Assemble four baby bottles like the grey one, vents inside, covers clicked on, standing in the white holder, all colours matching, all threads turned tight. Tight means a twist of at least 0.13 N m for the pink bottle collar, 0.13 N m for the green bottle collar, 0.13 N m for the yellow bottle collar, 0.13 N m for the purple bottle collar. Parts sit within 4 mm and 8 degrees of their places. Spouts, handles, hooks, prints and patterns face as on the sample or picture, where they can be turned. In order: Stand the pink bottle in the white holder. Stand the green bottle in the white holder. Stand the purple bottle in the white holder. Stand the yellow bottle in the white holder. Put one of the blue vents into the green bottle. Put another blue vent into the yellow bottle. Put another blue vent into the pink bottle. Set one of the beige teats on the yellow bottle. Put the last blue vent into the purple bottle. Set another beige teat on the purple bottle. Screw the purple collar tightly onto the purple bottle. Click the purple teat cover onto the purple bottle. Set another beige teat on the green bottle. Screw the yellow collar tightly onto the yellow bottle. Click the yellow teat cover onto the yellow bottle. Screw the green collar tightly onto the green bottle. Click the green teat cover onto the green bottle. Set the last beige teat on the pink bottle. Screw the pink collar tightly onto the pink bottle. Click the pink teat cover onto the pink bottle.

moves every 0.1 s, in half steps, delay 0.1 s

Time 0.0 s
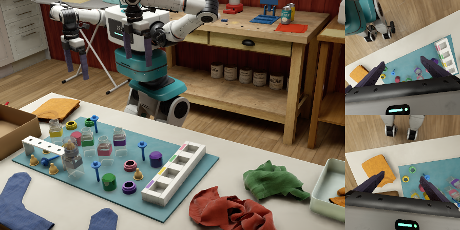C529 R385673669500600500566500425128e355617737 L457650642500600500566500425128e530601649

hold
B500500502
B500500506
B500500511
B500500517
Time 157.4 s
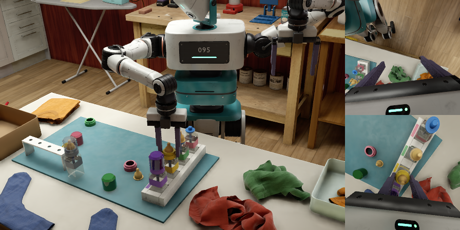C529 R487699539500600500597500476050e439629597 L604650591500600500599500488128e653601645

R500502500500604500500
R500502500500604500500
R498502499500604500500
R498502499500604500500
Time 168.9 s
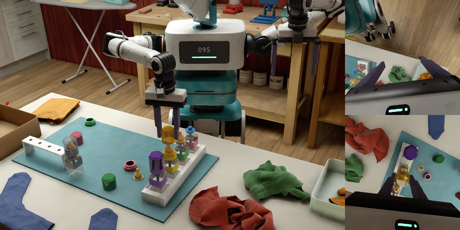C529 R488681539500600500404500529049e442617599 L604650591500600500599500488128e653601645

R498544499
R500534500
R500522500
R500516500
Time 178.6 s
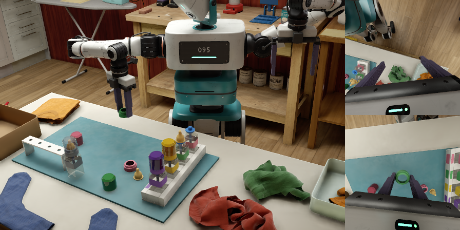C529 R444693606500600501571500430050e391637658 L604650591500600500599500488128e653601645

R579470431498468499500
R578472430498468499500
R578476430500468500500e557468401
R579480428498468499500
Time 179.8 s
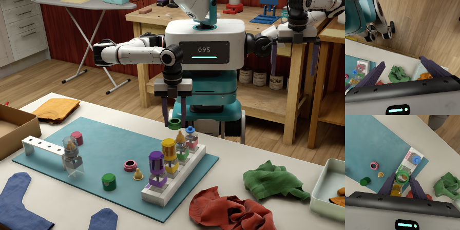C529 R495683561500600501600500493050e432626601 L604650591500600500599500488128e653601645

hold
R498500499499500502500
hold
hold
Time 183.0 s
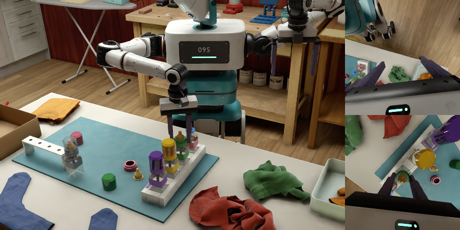C529 R497699558500600500401500511050e435625599 L604650591500600500599500488128e653601645

R500504500500608500500e503484503
R500504500500608500500
R500504500500610500500
R500504500500610500500
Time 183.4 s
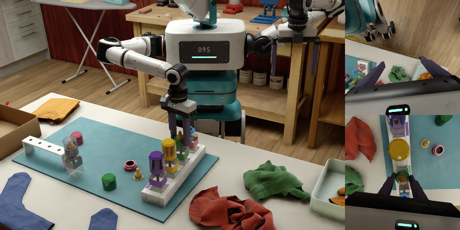C529 R497699558500600500433500574050e435623600 L604650591500600500599500488128e653601645

R500504500500608500500
R500504500500608500500
R500504500500602500510
R500504500500564500500e506486502
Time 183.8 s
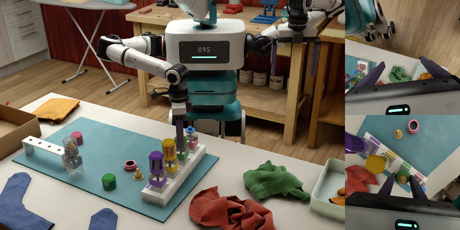C529 R497699558500600500508500600050e436620600 L604650591500600500599500488128e653601645

hold
hold
hold
hold
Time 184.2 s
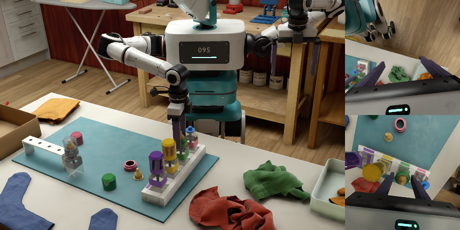C529 R497699558500600500527500596060e437619601 L604650591500600500599500488128e653601645

R502498501500492500500
R502498501500454500500
R500500500500414500500
R498500499500394500500
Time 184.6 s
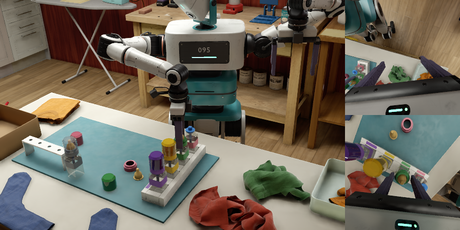C529 R497699558500600500493500600060e436620600 L604650591500600500599500488128e653601645

R500500500500390500500
R500500500500392500500
R500500500500392500500
R500500500500390500500
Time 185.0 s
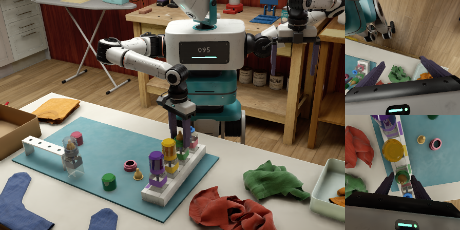C529 R497699558500600500429500570060e435623600 L604650591500600500599500488128e653601645

R500500500500390500500
R500500500500392500500e498506499
R500500500500392500500
R501500498500390500500
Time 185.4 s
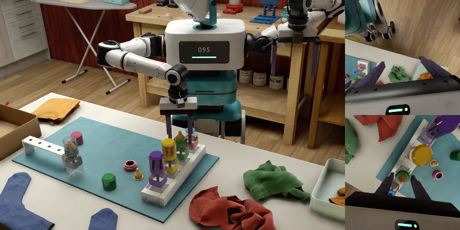C529 R497699558500600500401500485060e435626599 L604650591500600500599500488128e653601645

R500502500500390500500
R500502500500392500500
R500500500500392500500
R500500500500390500500
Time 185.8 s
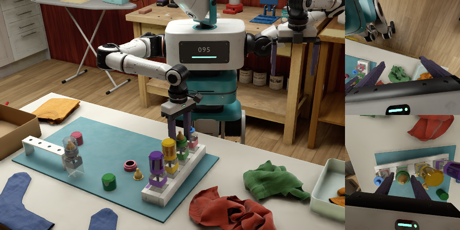C529 R497699558500600500436500423060e434628599 L604650591500600500599500488128e653601645

R500500500500390500500e501504498
R500500500500392500500
R500500500500392500500
R500500500500390500500
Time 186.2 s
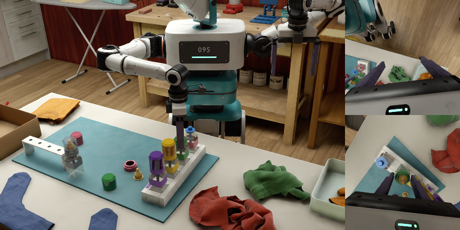C529 R497699558500600500513500401060e434630599 L604650591500600500599500488128e653601645

R500500500500390500500
R500500500500392500500
R500500500500392500500
R500500500500390500500e500502500
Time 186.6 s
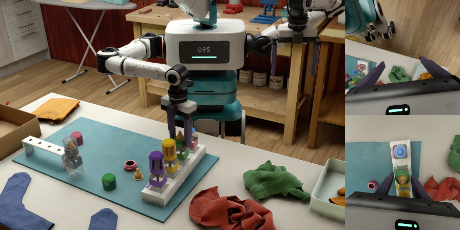C529 R497699558500600500582500442060e434632599 L604650591500600500599500488128e653601645

R500500500502390501500
R500500500502390501500
R500500500500392500500
R500500500500392500500
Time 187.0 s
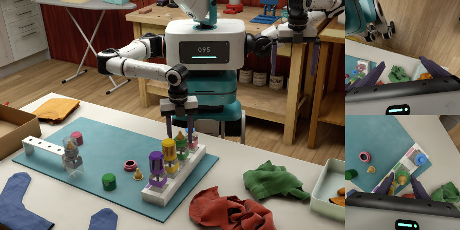C529 R497699558500600501598500522060e434633598 L604650591500600500599500488128e653601645

R500500500500398500500
R500500500500436500500
R500500500500478500500
R500500500
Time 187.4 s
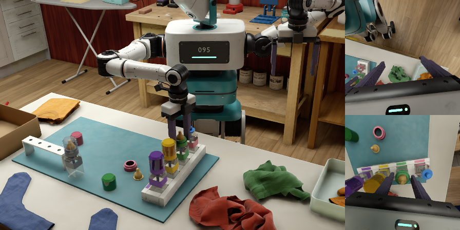C529 R497699558500600500569500572060e434635598 L604650591500600500599500488128e653601645

R500500500500500500486
hold
hold
hold
R500500500500508500500
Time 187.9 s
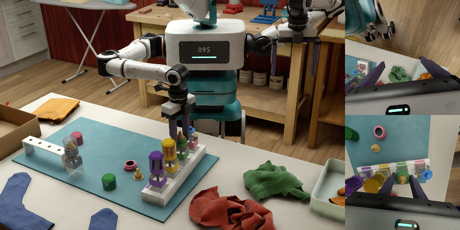C529 R497699558500600500569500573050e434635598 L604650591500600500599500488128e653601645

R500502500500546500500e499492502
R500502500500588500496
R500502500500606500500
R500502500500608500500
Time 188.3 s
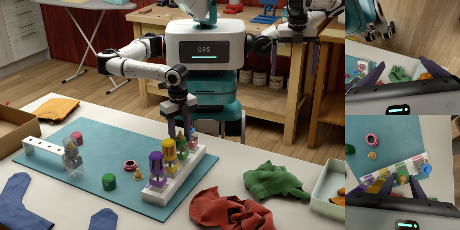C529 R497699558500600500589500545050e434634598 L604650591500600500599500488128e653601645

R500502500500608500500
R500502500500608500500
R500502500500608500500e503490500
R500502500500610500500
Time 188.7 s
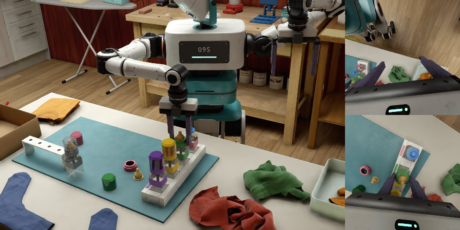C529 R497699558500600500594500466050e434633598 L604650591500600500599500488128e653601645

R500502500500610500500
R500502500500608500500
R500502500502608501500
R500504500502608501500
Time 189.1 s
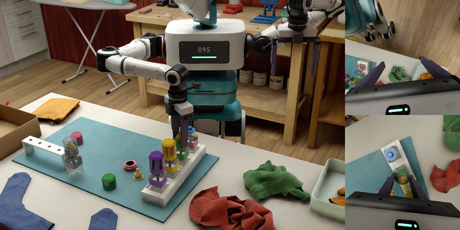C529 R497699558500600500539500408050e434631599 L604650591500600500599500488128e653601645

R500504500500610500500e502488501
R499504502500610500500
R499504502500608500500
R500504500500608500500
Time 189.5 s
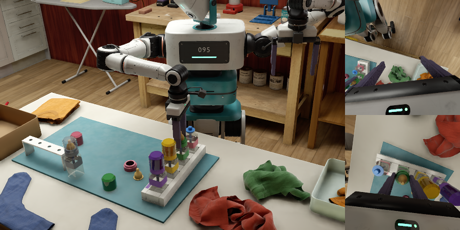C529 R497700558500600500458500409050e434629599 L604650591500600500599500488128e653601645

R500504500502610501500
R500504500500610500500
R500504500500608500500e500488503
R500504500501608498500
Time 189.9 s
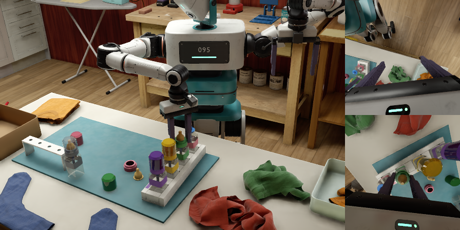C529 R497700558500600499405500469050e434628599 L604650591500600500599500488128e653601645

R500504500500608500500
R500504500500608500500
R500504500500610500500
R500504500500604500500e503484503
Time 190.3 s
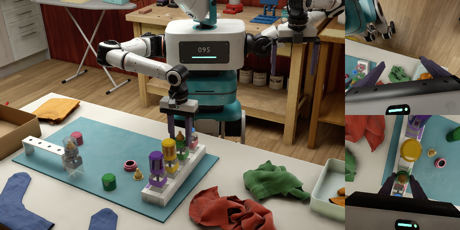C529 R497700558500600500412500548050e435625599 L604650591500600500599500488128e653601645

R500504500500566500504
R500502500500526500500
hold
hold
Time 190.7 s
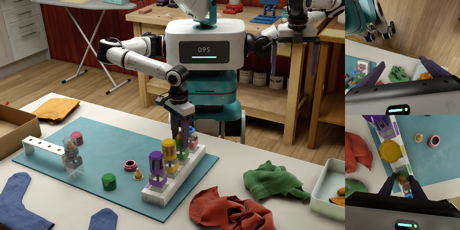C529 R497700558500600500444500583049e436623600 L604650591500600500599500488128e653601645

hold
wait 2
R500502500501534498500
R500502500501560498500
R498502499500560500500
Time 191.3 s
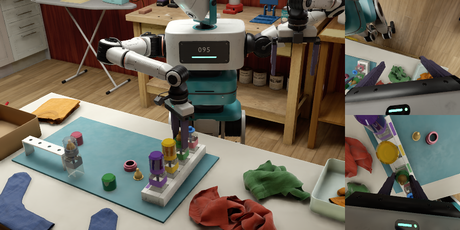C529 R498700558500600500456500590050e436623600 L604650591500600500599500488128e653601645

R500502500500548500500
R500502500500528500500
R499502502500512500500
hold
